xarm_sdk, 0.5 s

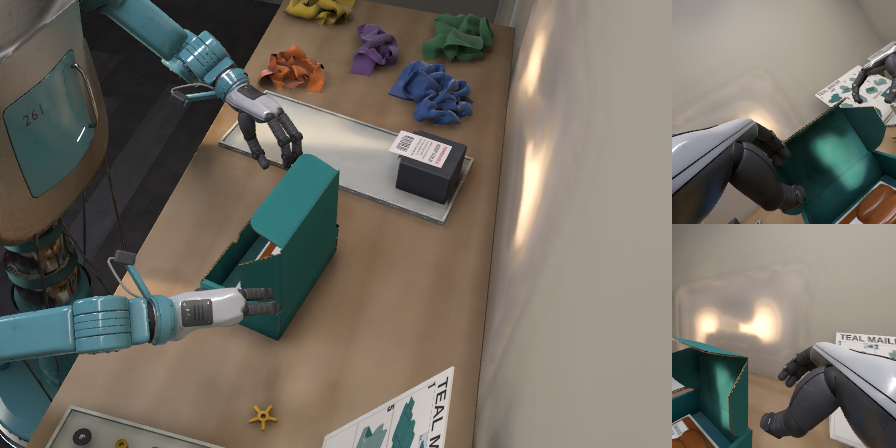R 576 -212 1048, 18 72 -67, 93 10 35, 51, tips 15 14 124, 21 79 126, 4 80 125. L 516 63 1075, 46 -32 -83, -82 20 -53, 42, tips 15 -18 124, 21 -75 125, 4 -75 125. Base. Camera 838 -803 1883, -16 68 -72, 95 30 7
right.set_servo_cartesian([575.9, -212.0, 1047.7, 152.4, -40.6, 114.8])
right.set_gripper_position(448)
right.move_thumb(15.0, 13.9, 124.3)
right.move_index(21.1, 79.4, 125.5)
right.move_middle(4.0, 79.7, 125.4)
left.set_servo_cartesian([515.8, 63.3, 1074.7, -147.2, -10.0, -109.9])
left.set_gripper_position(374)
left.move_thumb(15.0, -18.0, 124.5)
left.move_index(21.2, -75.3, 125.1)
left.move_middle(3.9, -75.1, 125.3)
base.move(0.0, 0.0, 0.0)

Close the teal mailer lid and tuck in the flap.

right.set_servo_cartesian([575.8, -212.0, 1047.6, 152.5, -40.5, 114.8])
right.set_gripper_position(450)
right.move_thumb(15.2, 13.9, 124.3)
right.move_index(21.1, 79.6, 125.5)
right.move_middle(3.9, 79.3, 125.4)
left.set_servo_cartesian([538.4, 140.9, 1064.8, -153.0, -25.4, -121.4])
left.set_gripper_position(384)
left.move_thumb(15.2, -17.8, 123.9)
left.move_index(21.2, -76.4, 125.1)
left.move_middle(3.8, -76.1, 125.3)
